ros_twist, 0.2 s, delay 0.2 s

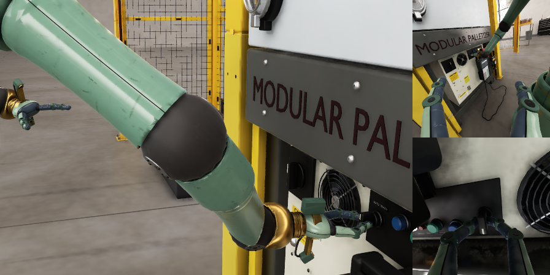R 389 -527 664, 61 -79 -4, 79 60 10, 6, tips 0 -7 96, 0 10 97. L 377 99 764, -15 -99 -7, -96 16 -25, 83, tips 0 50 96, 0 -49 97. Camera -283 -617 962, 85 45 -25, 47 -88 0

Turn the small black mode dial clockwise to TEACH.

right_twist: {linear: {x: 0.000, y: 0.000, z: 0.000}, angular: {x: 1.03, y: -1.35, z: -0.08}}
right_gripper: {position: 0.000}
right_thumb: {thumb_x: 0.000, thumb_y: 0.000, thumb_z: 0.000}
right_index: {index_x: 0.000, index_y: 0.000, index_z: 0.000}
left_twist: {linear: {x: 0.000, y: 0.000, z: 0.000}, angular: {x: 0.00, y: 0.00, z: 0.00}}
left_gripper: {position: 0.083}
left_thumb: {thumb_x: 0.000, thumb_y: 0.000, thumb_z: 0.000}
left_index: {index_x: 0.000, index_y: 0.000, index_z: 0.000}
